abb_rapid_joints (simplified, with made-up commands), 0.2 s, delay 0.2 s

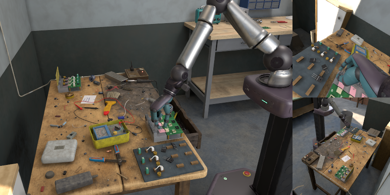R joints 43 52 36 107 -43 1 16, 561 -29 93, -6 22 -97, 99 11 -3, 4, tips 15 33 124, 15 61 125, 7 44 74, -10 40 66, -21 39 59. Torso joints 692. Base. Camera 860 867 714, -22 -86 -46, -97 25 -1
MoveAbsJ [43.3,52.4,36.5,106.9,-43.4,0.7,15.7], v10, fine, tool0;
g_MoveTo 4.5;
Set_thumb [15.0,32.9,124.2];
Set_index [15.4,60.9,125.5];
Set_middle [6.6,44.0,74.5];
Set_ring [-9.7,40.4,65.9];
Set_little [-21.0,39.2,59.3];
Set_torso [691.6];
Set_base [0.0,0.0,0.0];

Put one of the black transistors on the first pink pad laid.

MoveAbsJ [0.7,43.7,-0.6,112.9,3.9,-14.9,19.4], v1000, fine, tool0;
g_MoveTo 4.6;
Set_thumb [15.1,33.1,124.5];
Set_index [15.5,60.4,125.8];
Set_ring [-9.7,40.5,65.9];
Set_little [-21.6,38.9,59.4];
Set_base [-0.1,0.0,0.0];
